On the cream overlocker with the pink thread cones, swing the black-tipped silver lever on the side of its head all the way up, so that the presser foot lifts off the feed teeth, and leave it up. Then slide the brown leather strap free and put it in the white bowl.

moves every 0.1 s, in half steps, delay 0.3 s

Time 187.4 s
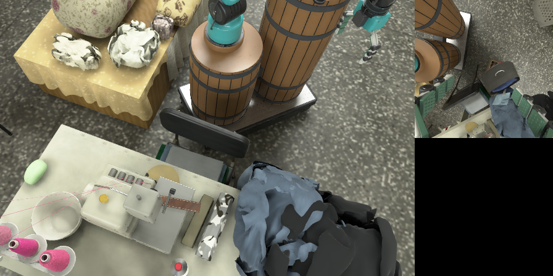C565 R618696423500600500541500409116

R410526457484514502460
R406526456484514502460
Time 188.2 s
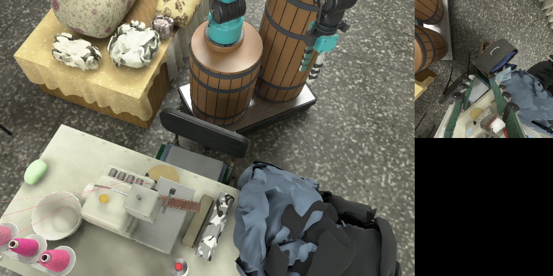C565 R583707406499598481524482405033

R404526455484514502500
R404526455484514502500
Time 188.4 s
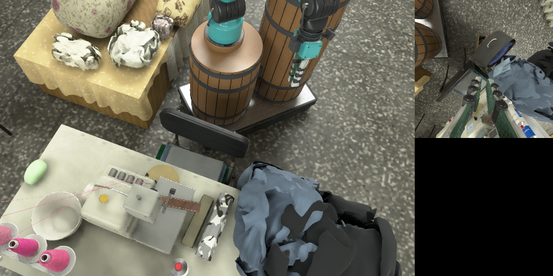C565 R573710400499597475520476405004

R405526453484514502500
R407526454482516501500
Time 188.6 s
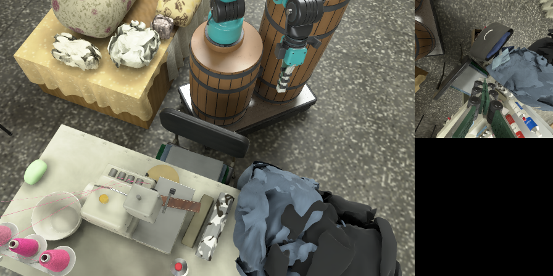C565 R563713395497595470515471405000

R407526454482516501500
R406524456484514502500
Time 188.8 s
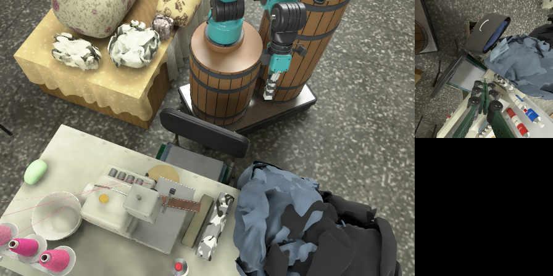C565 R553717390496594465510466407000

R405526453484514502500
R405526453484514502500
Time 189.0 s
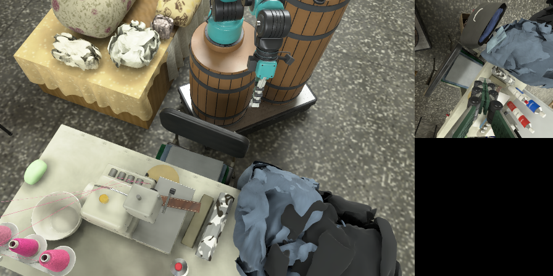C565 R543720385494591460504460408000

R408526452484514502500
R408528450484516502500
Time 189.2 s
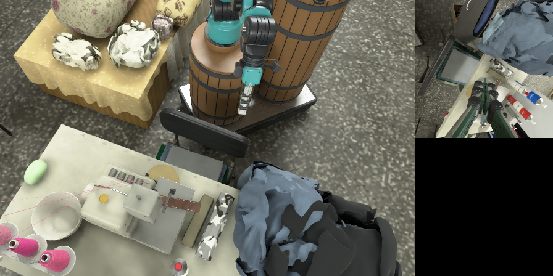C565 R532723380492589455500455411000

R410530447482516501500
R412530443482514501500
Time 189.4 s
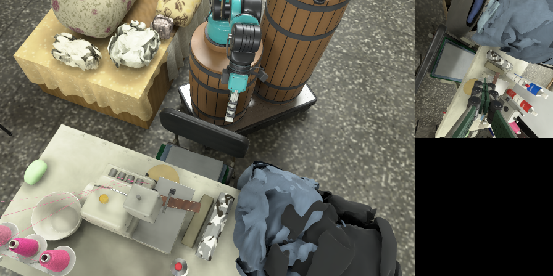C565 R522726374490586451495450413000

R418532439484514502500
R424536435484516502500
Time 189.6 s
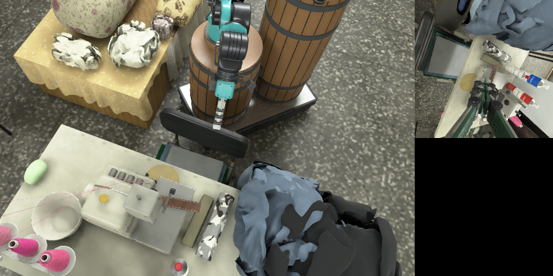C565 R512730369487584447490445417000

R436540428483516499500
R450544421485514500500
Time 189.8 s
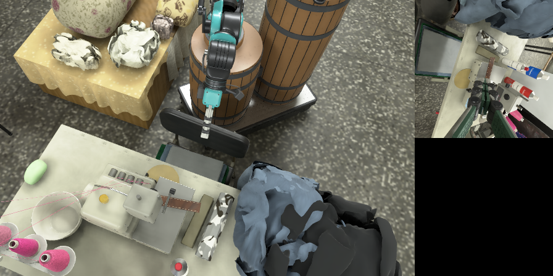C565 R503733362484580442486440421000

R466540428487512501500
R480530443488510501500
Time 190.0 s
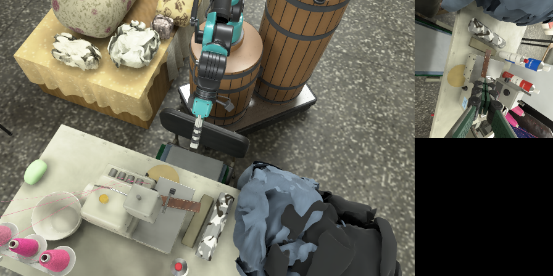C565 R495738355481577439482436425000

R489516466493506501500
R497504488
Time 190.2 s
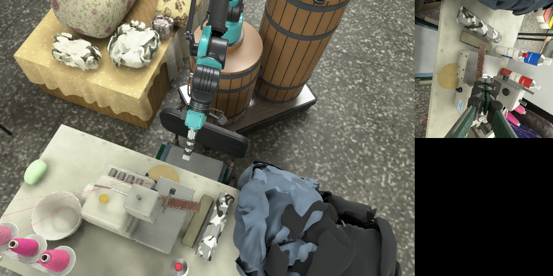C565 R490743346478574436478432430000

hold
hold
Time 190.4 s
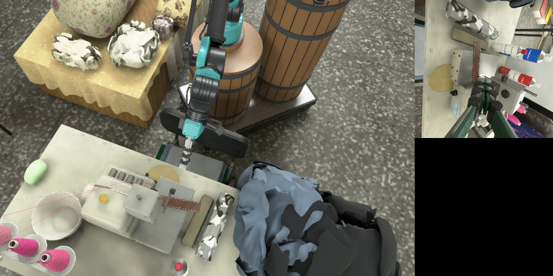C565 R488746341476571434476430433000

hold
hold
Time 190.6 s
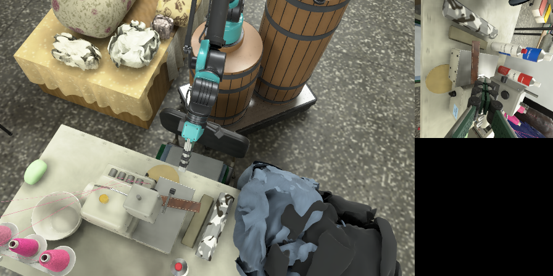C565 R488746340476571434476429433000

hold
R501494503
R501492503
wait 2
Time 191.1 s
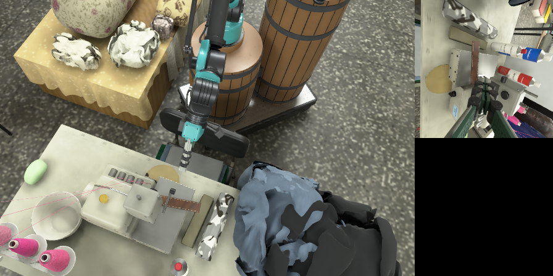C565 R488746340476571434476429433000

R500498500
R492506483
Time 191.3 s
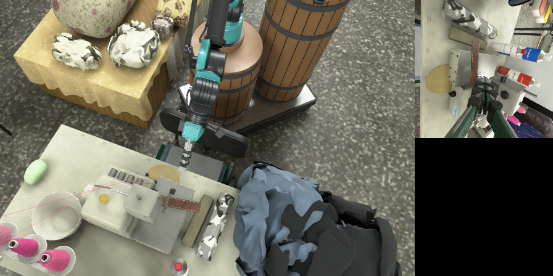C565 R488746340476571434476429433000

R482516461
R476522446
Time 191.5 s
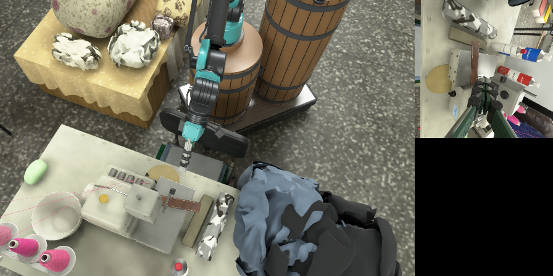C565 R488746340476571434476429433000

R475522443
R478506451498502499500
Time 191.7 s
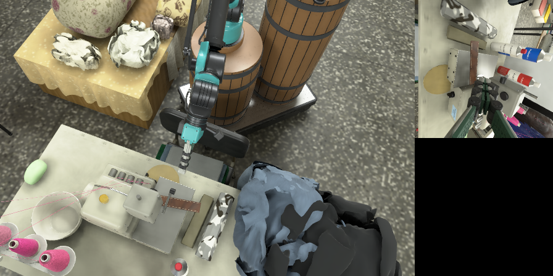C565 R487747337476571434476429433000

R484488462
R489478475
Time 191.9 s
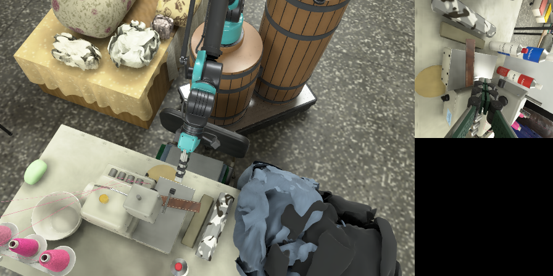C565 R485750330476571434476430433000

R491476481
R492474483
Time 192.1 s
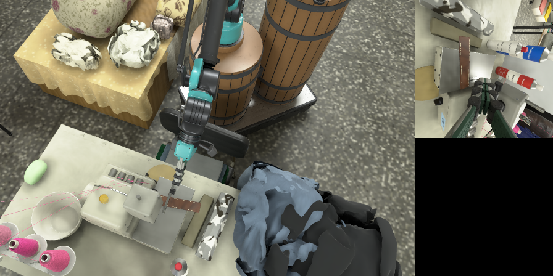C565 R482751325475571434475429434000

R494474484
R494474484
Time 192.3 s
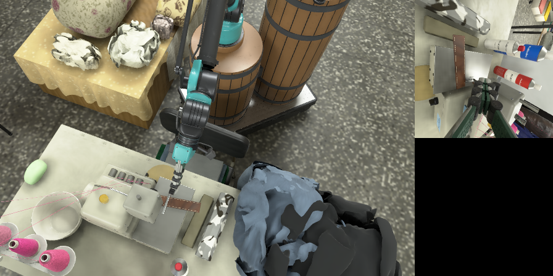C565 R481748323475571434475429434000

R494478484
R494480484
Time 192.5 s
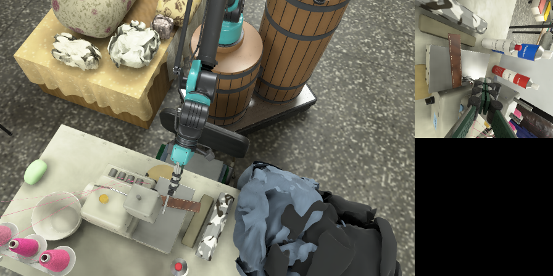C565 R480746321475571434475429434000

R493482486
R497488492
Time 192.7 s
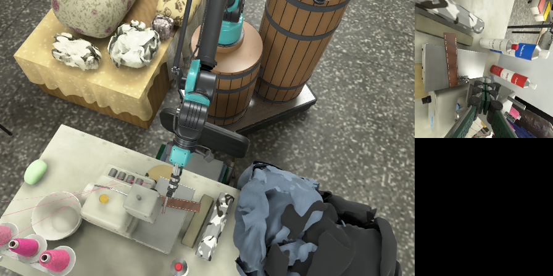C565 R480744319475571434475429434000

hold
hold
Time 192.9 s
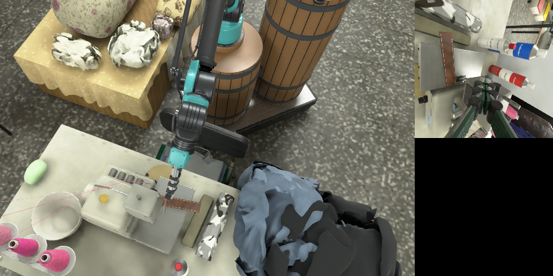C565 R479742317475571434475429434000

R513506515503496497500
R527518527507490490540
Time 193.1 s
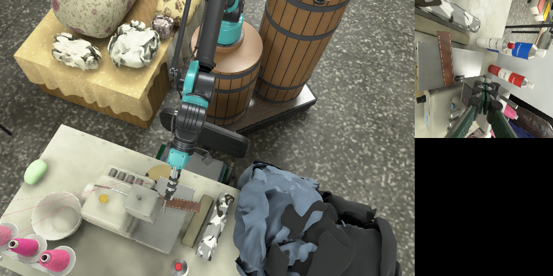C565 R479742316475571434475429434000

R534532533513482480540
R536544527519476473540
R539558515520474470540
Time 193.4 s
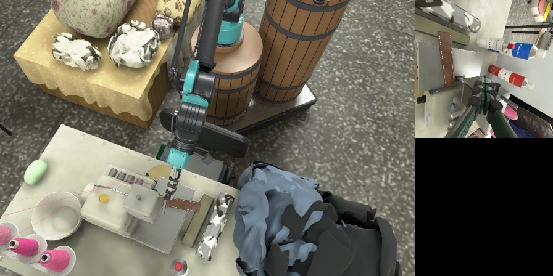C565 R480742317477572434475430433000

R540566503520474470540
R535572490520474470540
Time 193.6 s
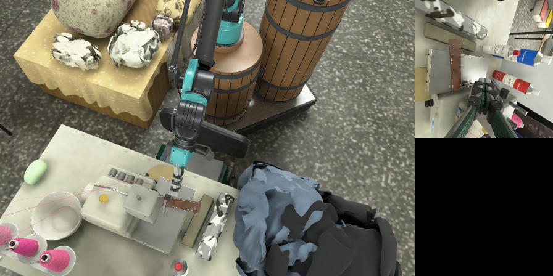C565 R483746320485576436475435428000

R530574483519474471540
R521562483517480477534
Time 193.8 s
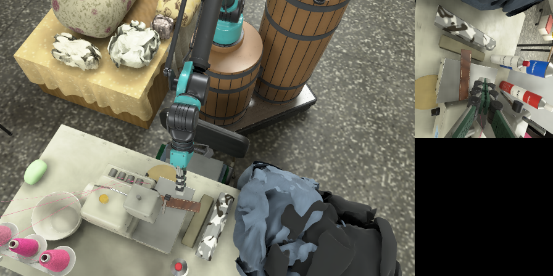C565 R487752322499581441475443422002

R516542489512486483500
R511520496507492490500
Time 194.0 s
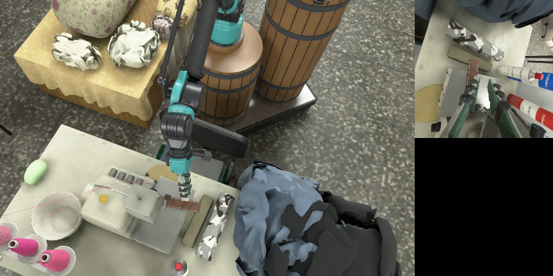C565 R491760321513584448477452416026

hold
hold
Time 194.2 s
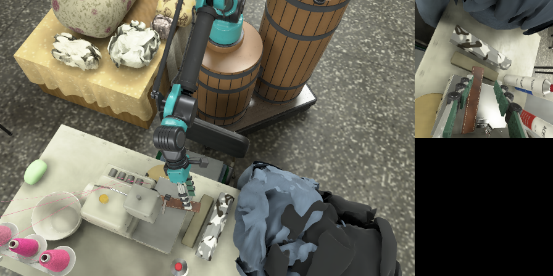C565 R494768318524586455480459411054

hold
R503510499
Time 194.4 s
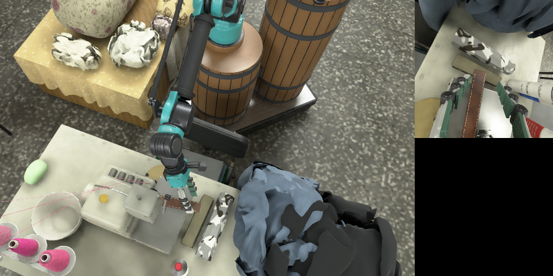C565 R495771318529586458481462409060

R505526494
R506532492
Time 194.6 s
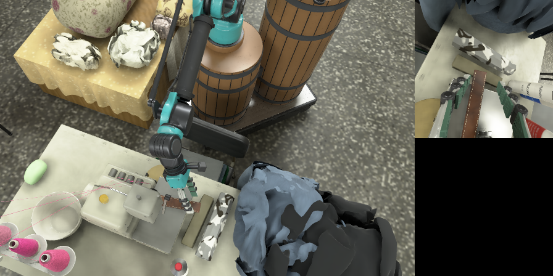C565 R495771318530586458481463409060

R505530494
R506528496
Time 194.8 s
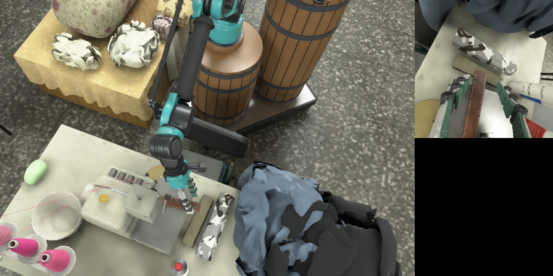C565 R495773317530586458481463409060

R502528495
R500520496499498502460
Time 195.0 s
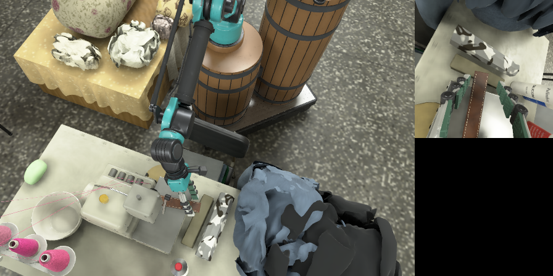C565 R496776316530586458481463409060

R496508500499498502460
R497498503497500501460
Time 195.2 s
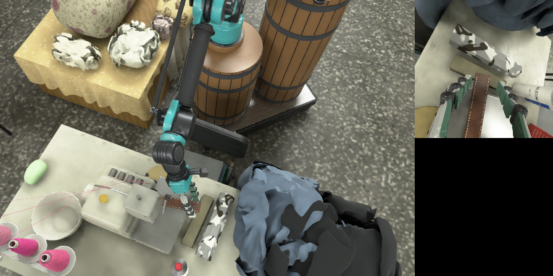C565 R497779316530586459481463409059

hold
R498496504500500500500
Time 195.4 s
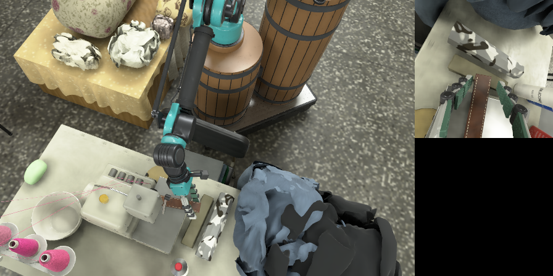C565 R497782315530586459481463409059

R499498502500498500460
R501496503500498500460
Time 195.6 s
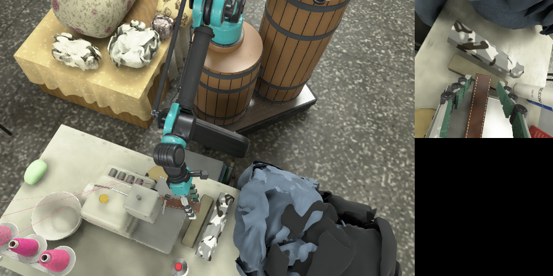C565 R497781315530586458481462409057

hold
hold
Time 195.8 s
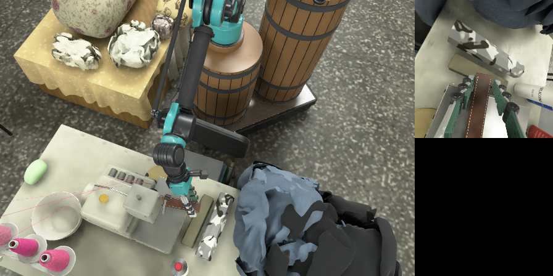C565 R496782315530586458481463409034

hold
R523490497499500497500
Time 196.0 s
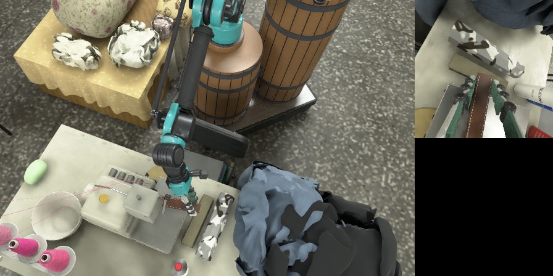C565 R496782315530586459482463409033

R545482492497500492500
R557478490498502490500
R552472497497504488500
R525448518494508489500
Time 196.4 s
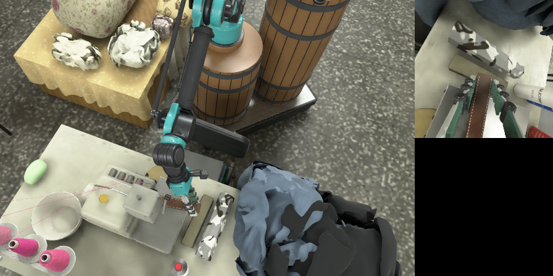C565 R498781315531586458482463409033

R489426539492514490500
R467412553489520491500
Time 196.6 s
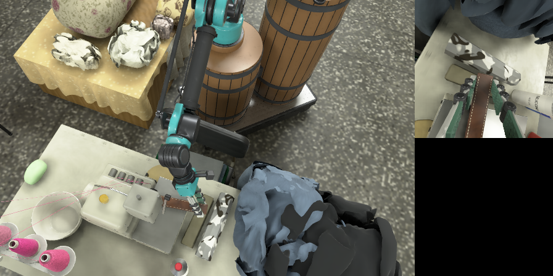C565 R504779313534584458480463410033

R462412555489522491500
R454414554491520491500
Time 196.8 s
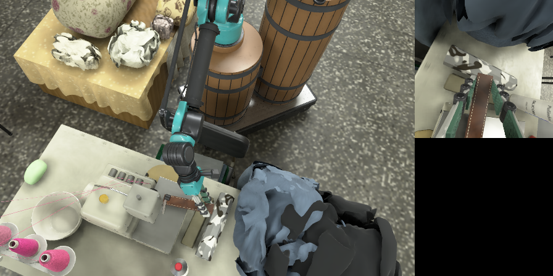C565 R508775314536582455476462411033

R445420550491518491500
R433432547493518492500
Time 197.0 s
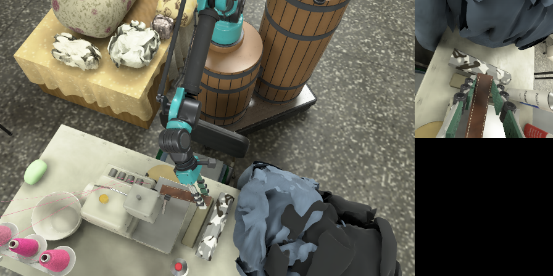C565 R504766320535579450468460414033

R419442543492518494500
R410452539494516495500
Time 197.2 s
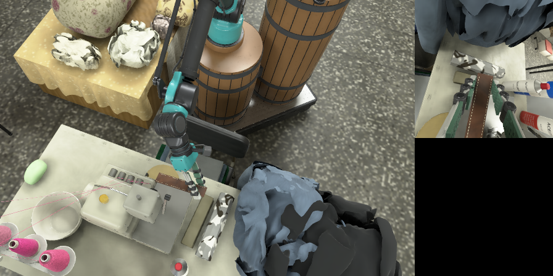C565 R499757325534576444460458419033

R404462534494512495500
R400470528494512495500
